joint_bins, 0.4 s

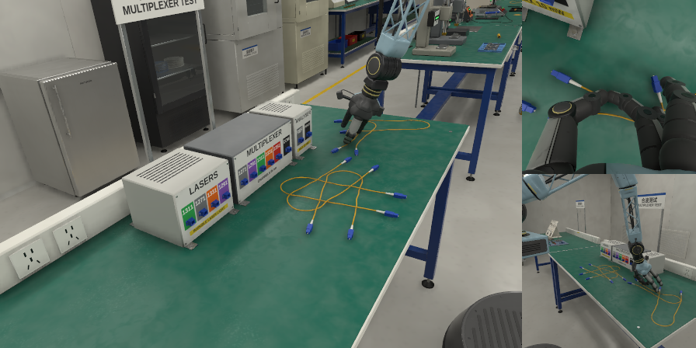R joints 43 57 13 108 10 -5 42, 677 -345 24, 38 -8 -92, -1 -100 8, 0, tips 0 -12 173, 30 95 177, 0 4 174, -30 95 176. Torso joints 609. Camera 516 1005 585, 31 -83 -46, -95 -32 -7

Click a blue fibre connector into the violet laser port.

136 128 131 130 124 128 125 0 128 128 128 128 128 128 128 128 128 128 128 128 128
